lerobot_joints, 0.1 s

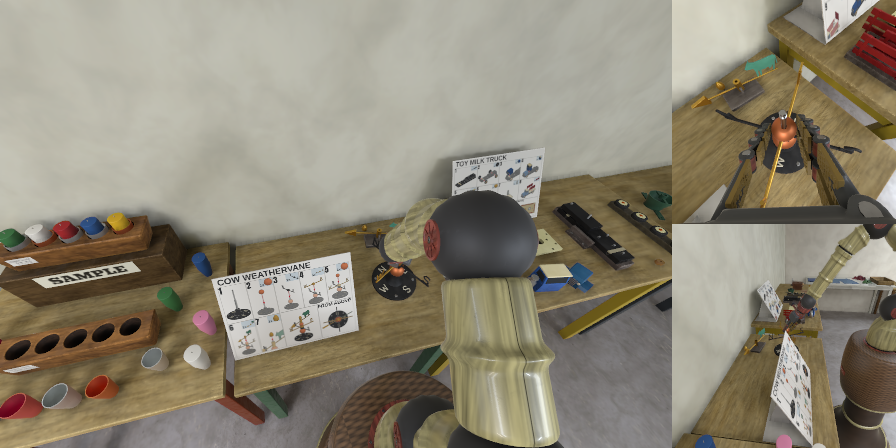R joints 19 -12 64 98 -92 17 -63, 516 -247 941, 38 -43 -82, -74 -67 1, 41. Torso joints 250. Base. Camera 51 163 1741, 64 -23 -74, -33 -94 0
{"j1.pos": 18.7, "j2.pos": -12.3, "j3.pos": 64.1, "j4.pos": 97.7, "j5.pos": -92.3, "j6.pos": 16.6, "j7.pos": -62.9, "grip.pos": 31, "t1.pos": 249.8, "forward.pos": 0.0, "left.pos": 0.0, "turn_left.pos": 0.0}

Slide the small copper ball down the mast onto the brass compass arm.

{"j1.pos": 18.7, "j2.pos": -12.2, "j3.pos": 64.0, "j4.pos": 97.7, "j5.pos": -92.3, "j6.pos": 16.6, "j7.pos": -62.9, "grip.pos": 41, "t1.pos": 249.8, "forward.pos": 0.1, "left.pos": 0.1, "turn_left.pos": 0.0}
